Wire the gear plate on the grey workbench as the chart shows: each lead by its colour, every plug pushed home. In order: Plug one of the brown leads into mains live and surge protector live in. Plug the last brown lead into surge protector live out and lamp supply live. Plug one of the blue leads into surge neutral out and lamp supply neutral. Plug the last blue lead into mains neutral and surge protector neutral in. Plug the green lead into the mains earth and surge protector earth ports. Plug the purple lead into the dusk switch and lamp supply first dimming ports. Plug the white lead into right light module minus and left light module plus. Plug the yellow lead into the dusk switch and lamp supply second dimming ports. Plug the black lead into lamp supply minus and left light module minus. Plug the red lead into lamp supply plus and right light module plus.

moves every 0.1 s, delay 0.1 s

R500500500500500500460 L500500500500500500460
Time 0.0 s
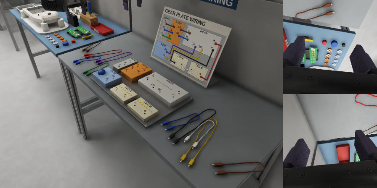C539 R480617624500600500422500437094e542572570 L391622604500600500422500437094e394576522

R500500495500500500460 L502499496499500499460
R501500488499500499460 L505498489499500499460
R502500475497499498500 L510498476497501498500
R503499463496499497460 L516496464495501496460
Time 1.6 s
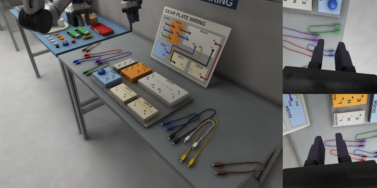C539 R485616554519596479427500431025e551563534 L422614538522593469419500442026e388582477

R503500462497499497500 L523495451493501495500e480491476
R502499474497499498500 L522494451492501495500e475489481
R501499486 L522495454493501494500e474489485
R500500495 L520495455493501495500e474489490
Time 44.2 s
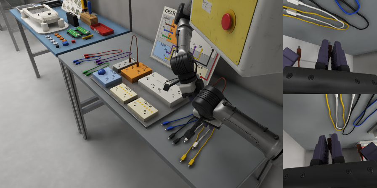C539 R559653396528589535421500562011e606620324 L553653425541589478547500588011e549593514

hold
R500500500
B500501500
B498504503
B494511508
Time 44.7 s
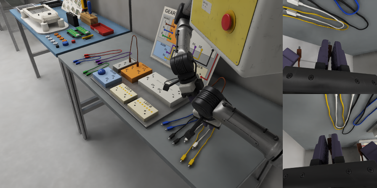C539 R559653396528589536422500562011e605621324 L553653425540589478547500588011e548593514

B490520514
B486528520
B482536526
B480543530
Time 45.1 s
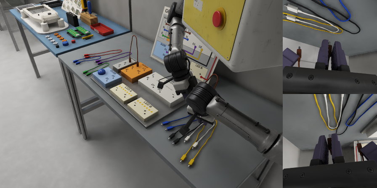C539 R554653403527589537419500559011e602621333 L546653432541589480544500590011e538593520

B479549534
B478554537
B478559540
B478562541
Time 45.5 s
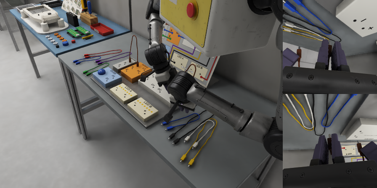C539 R538653421523589540413500550011e594621356 L528653448543589484534500594011e510593536

B479564542
B483565543
B485565542
B487563540
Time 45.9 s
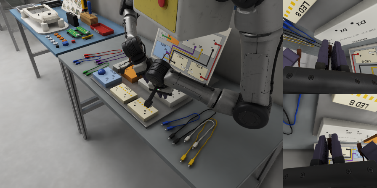C539 R520653440518589542408500540011e582621386 L506653467545589489523500597011e476593553

L499500499 B490559538
B492554535
B495549531
B497542527
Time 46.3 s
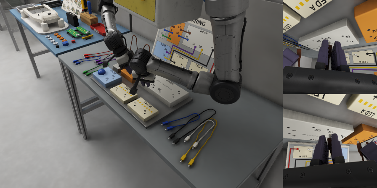C539 R501653462513589544404500529011e570621414 L485653486546589495511500599011e445593568

B497534522
B499525517
B500516511
B500507505
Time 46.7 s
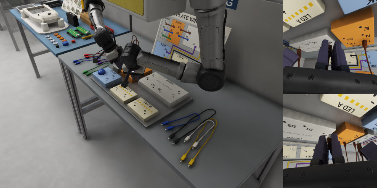C539 R488653475509589545402500520011e563621431 L470653499546589498503500600011e427593576

hold
hold
hold
hold
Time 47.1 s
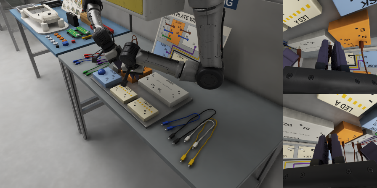C539 R488653477509589545402500520011e562621433 L470653500546589499502500600011e425593576

hold
hold
R504501505 L505501503
R509502511 L511502508
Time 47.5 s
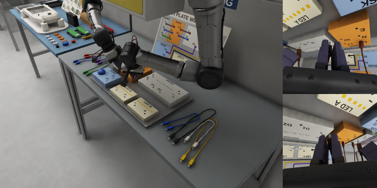C539 R488653477509589545402500520011e562621433 L470653500546589499502500600011e425593576

R518504521 L522503515
R525506528500499500500e521493514 L529505520500499500500
R529507532e524491517 L534506524
R530508533e523490515 L535508525
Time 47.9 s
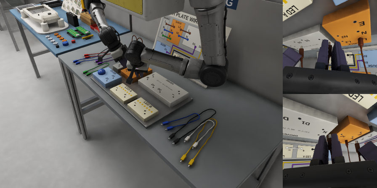C539 R495655485509589545402500519011e568619437 L478654505546589499502500600011e429593580

R527511530e520490512 L530510522500500499500
R524513525e517492509 L525512519
R518513516500499500500 L518513514
R512512509 L511512508
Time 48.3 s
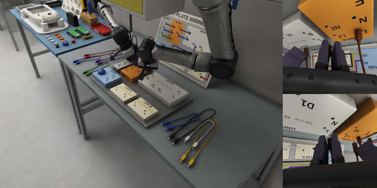C539 R507659498509589545402500519011e577615442 L491659516547588499501500600011e436591585

R505509504 L504509503
R501506501 L501505501
hold
R500501500 L500501500
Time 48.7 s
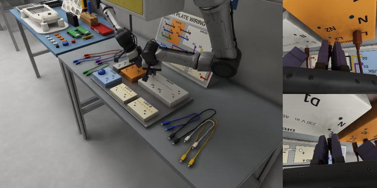C539 R510663501508589545402500518011e578614443 L494663518547588499501500600011e438592586

hold
hold
R500501500
R500502500
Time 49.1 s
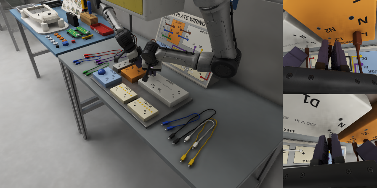C539 R510664501508589545402500518011e578614443 L494663518547588499501500600011e438592586

R500503499
R500504499501501500500
R500504500
R500504500
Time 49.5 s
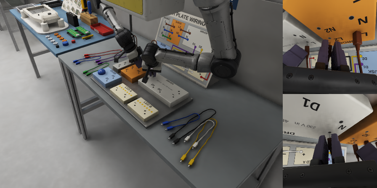C539 R510665501509589545402500519011e578614442 L494663518547588499501500600011e438592586

R500504500
R500503499
R499502498
R499502497
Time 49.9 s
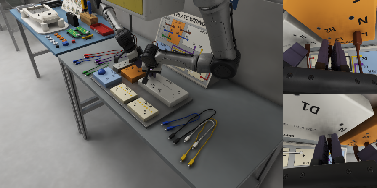C539 R510666501509588546402500519011e578614442 L494663518547588499501500600011e438592586

R499502495
R499502494
hold
hold
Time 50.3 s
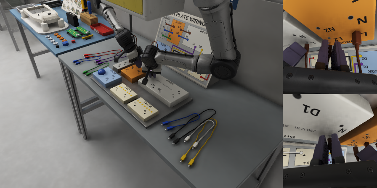C539 R510667500509588547402500519011e577615441 L494663518547588499501500600011e438592586

hold
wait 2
R499502497 L499502498
R499503497 L499504498500499499500
R499504496498499500500 L500505498e503502499
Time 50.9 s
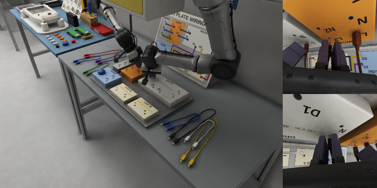C539 R510667500509588547402500519011e577615440 L494664518547588499501500600011e438592585

R499505496 L500505499
R499505497 L500505500
R499506497498500500500 L499505499
R499507497 L500505499
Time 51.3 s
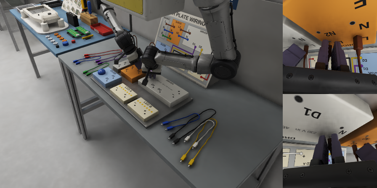C539 R510667500509588546402500518011e577615440 L494666518548588500501500600011e439593585

R499507496497500501500 L500506499
R499506496e501499503 L500507499
R500506497 L500508499
R500507497 L500508499
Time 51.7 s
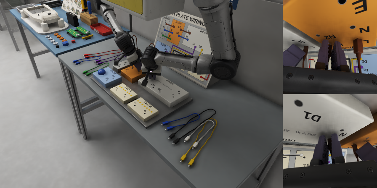C539 R510668499509589546402500519011e577614441 L494667518548588500500500600011e439593584

L500507499
hold
R500500499499500500500 L500500499500500501500
hold
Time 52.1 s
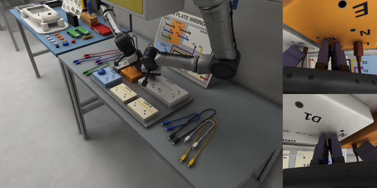C539 R510669499509588546402500519011e577614441 L494668518549587500500500600011e439593584

hold
hold
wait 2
R500500499498499500514 L500500499500500501515
R500500499498499500512 L500500499500500501512
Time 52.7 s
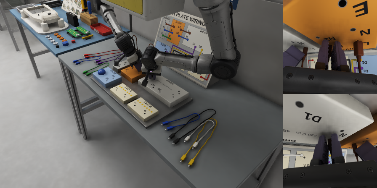C539 R510669499509589545402500519011e577615441 L494668518548588500500500600011e439593584

hold
hold
hold
hold
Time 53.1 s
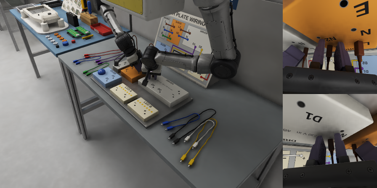C539 R510669499508589544402500518021e577614441 L494668517547588500500500600023e439594584

R500500499 L499500500
R499498496 L496498500
R498495491 L491495500
R497490485500500500506 L484490500500500500506
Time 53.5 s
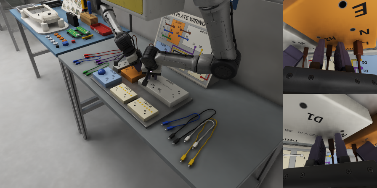C539 R509668498508590544402500518023e578614441 L493667517547588500500500600023e438593584

R496486479499501500500 L479486499500500501500
R495483474498503501500 L477483495500498503500
R495481470494505502500e498501485 L479482488500495506500
R494482465488509503497e494503484 L484483478499491512500
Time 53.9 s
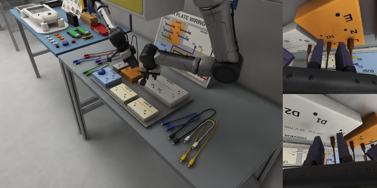C539 R508662489508590542402500520029e578615435 L485662517545589500499500600027e432589585

R495485462484512504500e490504480 L489486471498488517497
R496488461482514506500e489504475 L493488466498486520500
R497490461481516508507e491502472 L494490464497485521500
R497490461481516509500e493500470 L494491464495485521500
